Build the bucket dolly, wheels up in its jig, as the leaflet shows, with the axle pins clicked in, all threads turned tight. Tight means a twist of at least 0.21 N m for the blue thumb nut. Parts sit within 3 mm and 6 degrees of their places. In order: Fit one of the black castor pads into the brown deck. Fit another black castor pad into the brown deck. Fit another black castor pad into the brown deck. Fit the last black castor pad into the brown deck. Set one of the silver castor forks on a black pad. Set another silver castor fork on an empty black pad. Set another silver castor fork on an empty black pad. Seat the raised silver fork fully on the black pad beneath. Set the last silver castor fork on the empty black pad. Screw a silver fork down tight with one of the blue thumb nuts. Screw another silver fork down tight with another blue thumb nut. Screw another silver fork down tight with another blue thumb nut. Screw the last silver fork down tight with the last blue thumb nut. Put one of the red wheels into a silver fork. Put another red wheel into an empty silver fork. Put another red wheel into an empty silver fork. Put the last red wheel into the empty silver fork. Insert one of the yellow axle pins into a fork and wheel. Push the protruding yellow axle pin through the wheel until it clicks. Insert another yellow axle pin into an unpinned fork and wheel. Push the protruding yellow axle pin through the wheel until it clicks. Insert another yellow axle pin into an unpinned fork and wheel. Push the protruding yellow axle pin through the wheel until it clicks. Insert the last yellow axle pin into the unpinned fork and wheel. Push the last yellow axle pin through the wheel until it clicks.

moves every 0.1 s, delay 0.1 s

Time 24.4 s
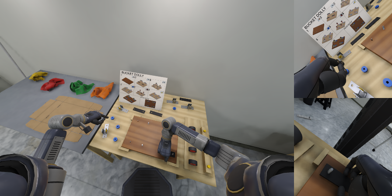C549 R530686291506600500475502403016t516525607i517567608m506545563r490543556l479542551e586620271 L420650327500600500457500410000t533422594i528394624m506460564r490463561l478463557e399617229 E500549

Rt500499500i500501500 Lr500500498l500500498
Rt500498500i500502500 Lr500500499l500500499
Rt499496500i499504500
Rt499495500i499505500
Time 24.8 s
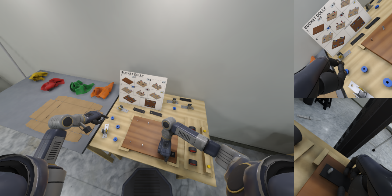C549 R530686291506600500475502403019t516523607i517569608m506545563r490543556l479542551e586620271 L420650327500600500457500410000t533422594i528394624m506460564r490462559l478462554e399617230 E500549

Rt500495500i499507500m500499505r500498504l500500503
Rm500499506r500499504l500499503
Ri500504499m500500506r500498507l501498506
Ri500503499m500500506l500498504
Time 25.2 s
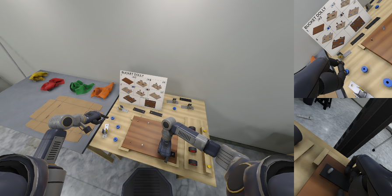C549 R530686291506600500475502403027t516518607i516576608m506544568r490541561l479540555e586620271 L420650327500600500457500410000t533422594i528394624m506460564r490462558l478462554e399617229 E500549

R501499499i500501499m500500505r500499505l500500503 L502499499
R501493499i500499500m500500504r500500502l500500502 L507501501
R501486500m500500502r500500502e505496503 L514503503499501500500
R504480502500503500500e508495502 L523505507499502501500
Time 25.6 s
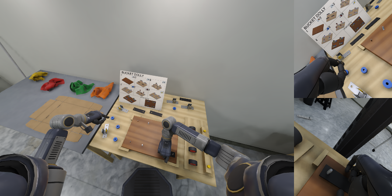C549 R530683291506600501475502403027t516518607i516576607m506544574r490540565l479539559e588619271 L423650327500600499457499410000t533422594i528394624m506460564r490462558l478462554e400617231 E500549

R507478504500506500500l500500501 L531506510499503501500
R510482507500512501500 L540508512498504501500
R512486508500516501500 L547510514497504502500
R513488509500518500500 L549511515497504502500
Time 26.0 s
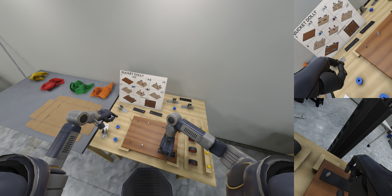C549 R534675294505600500460502408027t516518607i516576607m506544574r490540566l478539559e592618267 L439654333497600496452495412000t533422594i528394624m506460564r490462558l478462554e401620243 E500549

R513489509500518500500 L549511516497505502500
R512491508500518500500 L549511516497506502500
R511492508500519500500 L549510515497506502500e509496545
R511492508500519501500 L549510515498505502500e512493546
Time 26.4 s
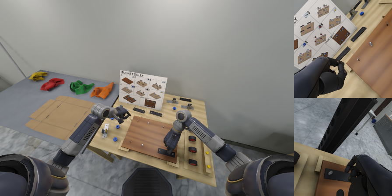C549 R539670298505600498436502424027t516518607i516576607m506544574r490540566l478539559e594619260 L461659340494599490445488417000t533422594i528394624m506460564r490462558l478462554e405620262 E500549

R512492508501518501500 L549511516498505502500
R511493508501518500500 L549511516497506502500
R511493507500518500500 L549510516497506502500
R511493507500518500500 L548510516498505502500
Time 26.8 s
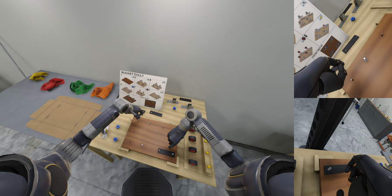C549 R544667302503600498417501444027t516518607i516576607m506544574r490540566l478539559e594620253 L482664347489598486439482423000t533422594i528394624m506460564r490462558l478462554e414616282 E500549

R510493507500518500500 L548511516498505502500e533485540
R510493507500518500500 L548511516498505502500e537483538
R510493507501518500500 L548511516499505502500e542483532
R510494507501518500500 L544511514499504501500e543484525
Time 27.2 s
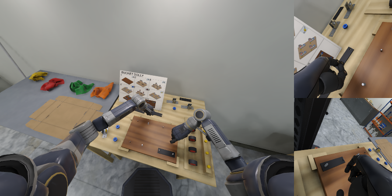C549 R549664306502600497405501469027t516518607i516576607m506544574r490540566l478539559e593621247 L503670354483597483434476429000t533422594i528394624m506460564r490462558l478462554e431609298 E500549

R510494507501518500500 L537511513499503501500
R510494507501518500500 L526511509499502500500
R509493507500518500500 L515509505500502500500
R509493507500518500500e497502491 L505505503
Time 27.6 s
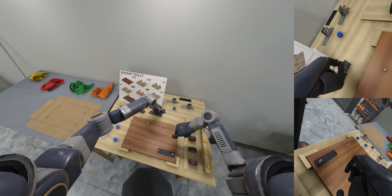C549 R553662309501600497400501497027t516518607i516576607m506544574r490540566l478539559e590623241 L516675358481596481432473432000t533422594i528394624m506460564r490462558l478462554e445605304 E500549

R509493507501518500500e496502490
R509494506501518500500
R509494507500518500500
R510493507500518500500
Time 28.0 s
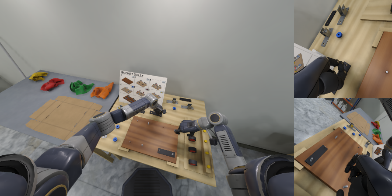C549 R558659313500600498403500524027t516518607i516576607m506544574r490540566l478539559e588624237 L516675358481596482432474432000t533422594i528394624m506460564r490462558l478462554e446605304 E500549

R510493507501518500500
R510493507501518500500
R510493507501518499500
R510493508500518499500
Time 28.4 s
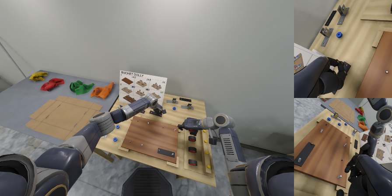C549 R562657316500600499414500550027t516518607i516576607m506544574r490540566l478539559e583626234 L516675358481597482432474432000t533422594i528394624m506460564r490462558l478462554e446605304 E500549

R511493508500518500500
R511493508501518500500
R511493508501518499500
R511492509501519499500
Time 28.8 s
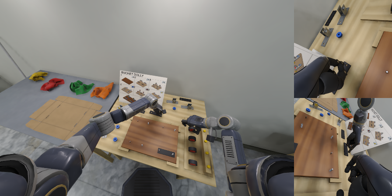C549 R568654321500600499431500572027t516518607i516576607m506544574r490540566l478539559e579628233 L516675358481597482432474432000t533422594i528394624m506460564r490462558l478462554e446605304 E500549

R512492509500518500500e498501501
R512492509500516500500e502500502
R511492508501515499500e501501503
R508494506501512499500e500501503
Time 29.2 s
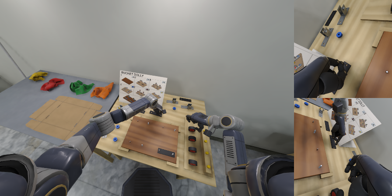C549 R573650325500600500451500587027t516518607i516576607m506544574r490540566l478539559e578628233 L516675358481597482432474432000t533422594i528394624m506460564r490462558l478462554e446605304 E500549

R505495504500508500500e501500503
R502497502
hold
hold
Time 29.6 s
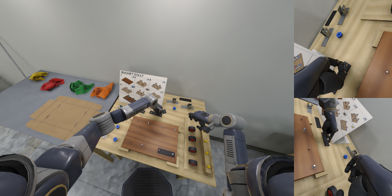C549 R575649326499600500458500591027t516518607i516576607m506544574r490540566l478539559e579628234 L516675358481597482432474432000t533422594i528394624m506460564r490462558l478462554e446605304 E500549

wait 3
R498499498
hold
hold
R498500499
hold
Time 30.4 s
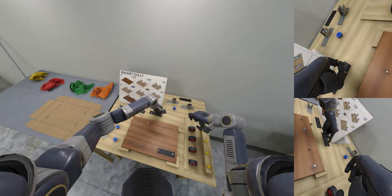C549 R575649326500600500458500591027t516518607i516576607m506544574r490540566l478539559e578628234 L516675358481597482432474432000t533422594i528394624m506460564r490462558l478462554e446605304 E500549

L499500499
L500503499
L500507499
L500509499
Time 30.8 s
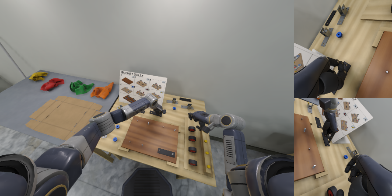C549 R575649326500600500458500591027t516518607i516576607m506544574r490540566l478539559e578629234 L516676358481597482432474432000t533422594i528394624m506460564r490462558l478462554e447605303 E500549

L500509498
L500509498501500499500
L499509499
L499507499
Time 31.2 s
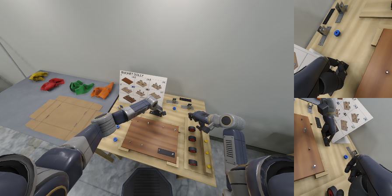C549 R575649326499600500458500591027t516518607i516576607m506544574r490540566l478539559e578629234 L517681358482597482431475432000t533422594i528394624m506460564r490462558l478462554e448607302 E500549

L499505499
Li501496498
Li501496497
L500502498499500501500i501496497
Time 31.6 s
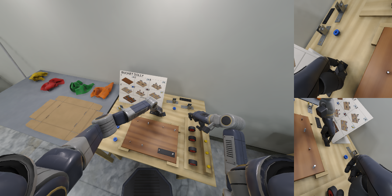C549 R575649326500600500458500591027t516518607i516576607m506544574r490540566l478539559e578629235 L517682359483597483431476432000t533422594i528394624m506460564r490462558l478462554e448607303 E500549

L502502497i501495496
L504502497
L505503496i501496496
L508502495i501497496
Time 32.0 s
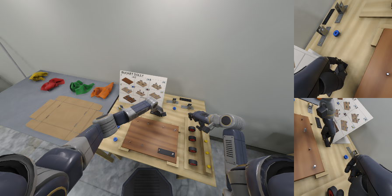C549 R575649327500600500458500591027t516518607i516576607m506544574r490540566l478539559e578629234 L519682359483597483431476432000t533422594i528390621m506460564r490462558l478462554e450607303 E500549

L509502495i501499497
L506501496
hold
Li501500500
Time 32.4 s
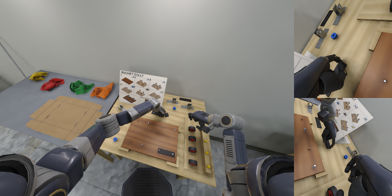C549 R574649326499600500458500591027t516518607i516576607m506544574r490540566l478539559e578628234 L521683357482597482431475432000t533422594i529388617m506460564r490462558l478462554e452606302 E500549

Li501500501
Li501501502
hold
Li501501502
L501501498i500502502
L503501497
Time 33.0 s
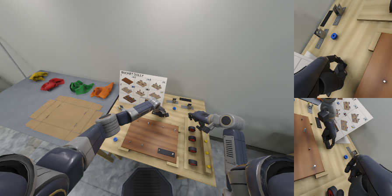C549 R575649326499600500458500591027t516518607i516576607m506544574r490540566l478539559e578629234 L522682357483597483431475432000t533422594i529389620m506460564r490462558l478462554e453606303 E500549

L507501496i500502501
L510502495i500502501
L514502494i501502502
L516502493i501502502
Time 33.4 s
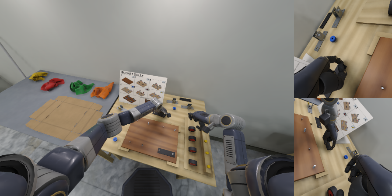C549 R575649326500600500458500591027t516518607i516576607m506544574r490540566l478539559e578628234 L527683356482597482431475432000t533422594i529390621m506460564r490462558l478462554e457605303 E500549

L518499494i500500501
L517498494i500499500
L514499494
L510499496i500500499
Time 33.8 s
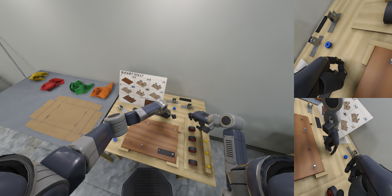C549 R574649326499600500458500591027t516518607i516576607m506544574r490540566l478539559e578628234 L534683354482597482431474432000t533422594i529390622m506460564r490462558l478462554e464604302 E500549

L504498498
R499499499 L500496499
L498494499
L498491499
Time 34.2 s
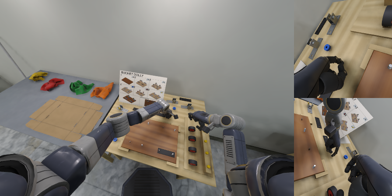C549 R574649326499600500458500591027t516518607i516576607m506544574r490540566l478539559e578628234 L535682353482597482432474432000t533422594i529391621m506460564r490462558l478462554e464603302 E500549

L498486498e493495506
L499481499
L499485499
hold
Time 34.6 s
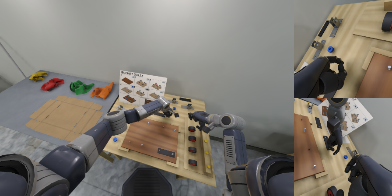C549 R574649326499600500458500591027t516518607i516576607m506544574r490540566l478539559e578628234 L535675353482597482432475432000t533422594i529391621m506460564r490462558l478462554e461601304 E500549

hold
hold
L496498499500498500500
L492497499500495500500
L488498500500492500500
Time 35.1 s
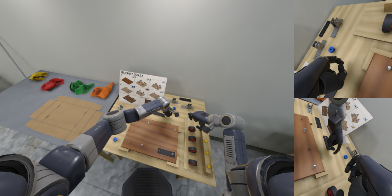C549 R574649326499600500458500591027t516518607i516576607m506544574r490540566l478539559e578628234 L534675353482597482433474430000t533422594i529391621m506460564r490462558l478462554e459602304 E500549

L486497500500490500500
L485497500500489500500
L485498500500489500500
L487500500500490500500
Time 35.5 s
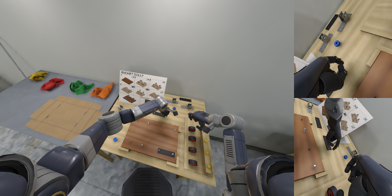C549 R575649326499600500458500591027t516518607i516576607m506544574r490540566l478539559e578628234 L529674354485597479445474421000t533422594i529391621m506460564r490462558l478462554e454604304 E500549

L491502499500493500500
L495502499
L498500499500499500500
hold
